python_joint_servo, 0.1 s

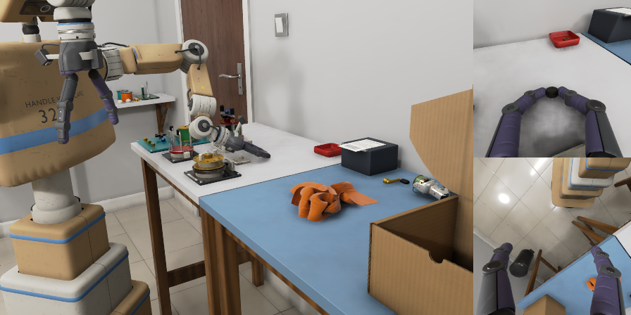R joints 153 27 -122 111 -71 49 77, 335 -233 1083, 0 0 -100, 0 100 0, 126, tips 0 -74 146, 0 74 147. L joints 98 53 -144 115 -21 -76 -114, 475 460 831, 76 44 -47, 50 -86 0, 16, tips 0 16 146, 0 -16 146. Torso joints 443. Base. Camera 822 -867 1236, -31 91 -29, 95 30 -5
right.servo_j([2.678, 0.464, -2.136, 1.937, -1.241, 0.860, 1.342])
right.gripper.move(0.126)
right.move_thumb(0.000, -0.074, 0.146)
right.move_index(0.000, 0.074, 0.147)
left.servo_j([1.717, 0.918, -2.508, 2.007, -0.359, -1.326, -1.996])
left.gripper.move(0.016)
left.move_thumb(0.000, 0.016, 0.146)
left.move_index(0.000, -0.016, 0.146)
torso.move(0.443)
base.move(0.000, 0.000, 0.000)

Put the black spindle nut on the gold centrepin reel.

right.servo_j([2.680, 0.463, -2.136, 1.935, -1.243, 0.863, 1.339])
left.servo_j([1.745, 0.782, -2.583, 1.987, -0.633, -1.367, -1.609])
left.gripper.move(0.001)
left.move_thumb(0.000, 0.002, 0.140)
left.move_index(0.000, 0.006, 0.137)
torso.move(0.442)
